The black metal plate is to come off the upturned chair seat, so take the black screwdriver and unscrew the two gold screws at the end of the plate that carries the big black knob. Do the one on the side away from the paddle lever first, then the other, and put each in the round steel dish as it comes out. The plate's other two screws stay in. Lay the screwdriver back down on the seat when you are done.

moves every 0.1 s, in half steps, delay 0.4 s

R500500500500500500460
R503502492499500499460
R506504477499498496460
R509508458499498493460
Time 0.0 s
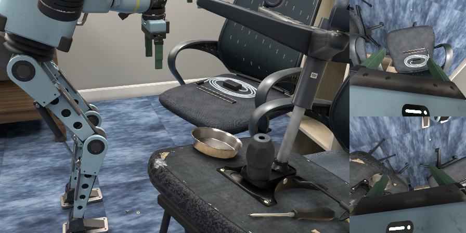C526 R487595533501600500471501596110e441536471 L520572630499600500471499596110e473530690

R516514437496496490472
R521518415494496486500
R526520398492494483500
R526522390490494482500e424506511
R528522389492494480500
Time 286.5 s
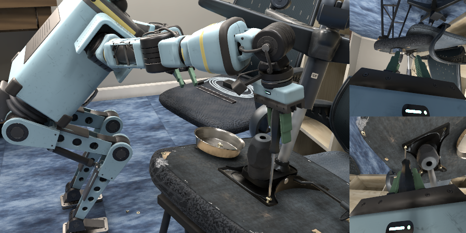C526 R561607439519598490469515594025e492574490 L516634581529551419594500534040e487619702

R494498486502594487500
R493498490502592487500
R493500493500586489500
R494508494500554494500
R496516499500512500500
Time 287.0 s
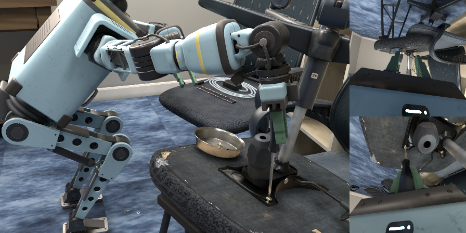C526 R560606434518595476553511584025e488577487 L516634581529551419594500534040e487619702

R500512503501464504500
R503508506500424508500
R504508510500406514500
R503508511498402516500
R501510513497402517500
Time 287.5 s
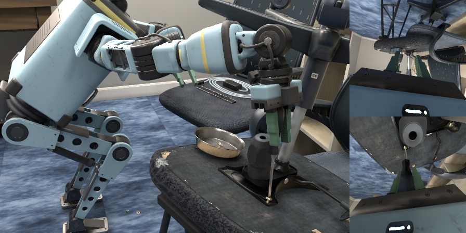C526 R560607434514595471576508565025e487577486 L516634581529550419594500534040e487619702

R500510514497400517500
R501510516494400520500
R503510517493410521500
R503502511496448513500
R501492501499494501500
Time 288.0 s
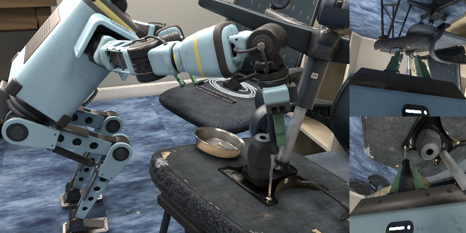C526 R561608437522597487496515599025e488577487 L516634581529550419594500534040e487619702

R500488492503542492500
R499490484504576484500
R499494482504590484500
R497496483504592484500
R497498486503594486500
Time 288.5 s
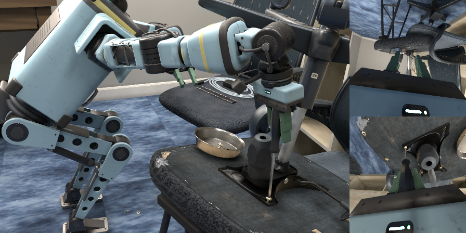C526 R561607439519598491462515591025e493574491 L516634581529551419594500534040e487619702

R496498487502592487500
R493498490500592489500
R492500491500586489500
R494508494501554493500
R497514497501512499500
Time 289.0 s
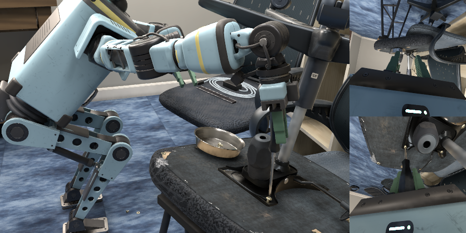C526 R561606435519595477546512588025e488576486 L516634581529551419594500534040e487619702

R500512503501462504500
R503508506498424510500
R506508509498406513500
R504508510500402514500
R503510511498402516500
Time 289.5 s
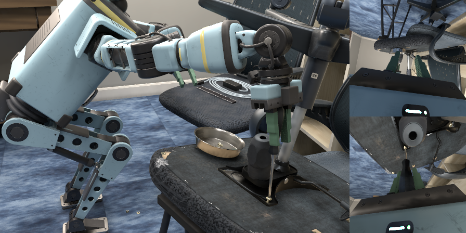C526 R560607434514595471576508565025e487577486 L516634581529550419594500534040e487619702

R501510516494402517500
R501510518494402520500
R501510516494410520500
R501502510496448513500
R501492501499494501500
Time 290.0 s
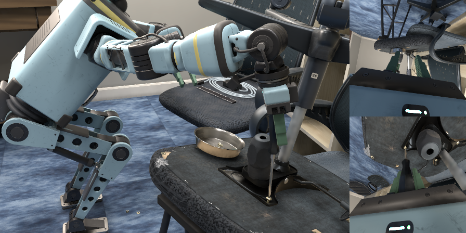C526 R561608438522597486496515599025e488576487 L516634581529550419594500534040e487619702

R500488492501540493500
R499490484504574484500
R499494482506590483500
R499498482504594484500
R497498486503594486500e492512489
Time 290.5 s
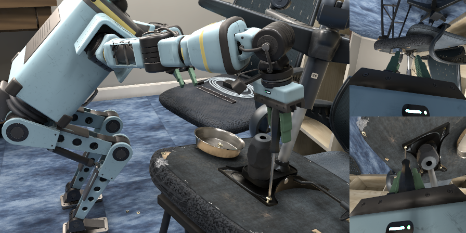C526 R561607439519598491463515591025e493574491 L516634581529551419594500534040e487619702

R493498487502592487500
R492498489502592490500
R493500493502586490500
R496508496499554493500
R497514497500512497500
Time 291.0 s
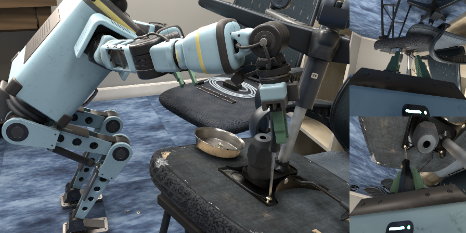C526 R561606435519595477545512588025e488576487 L516634581529551419594500534040e487619702

R500512503501462504500
R503508506498424510500
R504508507500408514500
R504510510500402514500
R501510513498400516500
